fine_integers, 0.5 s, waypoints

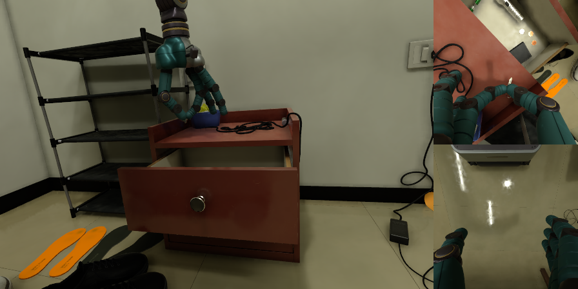R 650 56 411, 0 0 -100, 0 100 0, 202, tips 0 -119 232, 37 116 235, 0 116 235, -37 116 235. L 60 874 253, 1 2 -100, -71 -70 -2, 0, tips 0 16 229, 37 -125 232, 0 -8 230, -37 -124 232. Camera 358 139 313, -26 94 -22, 97 25 -8
65015,5581,41059,3,-31397,33,20170,0,-11901,23209,3685,11633,23473,0,11633,23473,-3685,11633,23473,6047,87369,25333,-28817,11992,-80,0,0,1563,22852,3685,-12480,23232,0,-832,23013,-3685,-12448,23225

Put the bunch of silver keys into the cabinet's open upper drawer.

65018,5572,41041,1,-31406,17,20170,0,-11900,23209,3685,11633,23474,0,11633,23474,-3685,11633,23474,15453,71683,23183,-24177,18510,-133,0,0,316,22293,3685,-12479,23227,0,1073,22066,-3685,-12437,23234
